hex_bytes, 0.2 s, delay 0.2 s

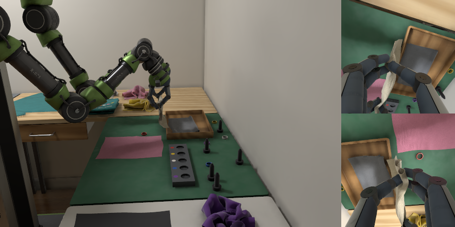R -53 376 1192, 0 100 0, -100 0 -4, 0, tips 0 2 142, 12 15 145, -12 13 146. L -52 368 1339, 0 100 0, 97 0 22, 0, tips 0 -10 139, 12 -24 145, -12 -22 145. Base. Camera 509, -1 33 94, 100 2 0

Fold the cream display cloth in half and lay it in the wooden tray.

7FE79E86A800800800FFF8008008008008008008008008007ED85D848800800800FFF800800800800800800800800800800800800
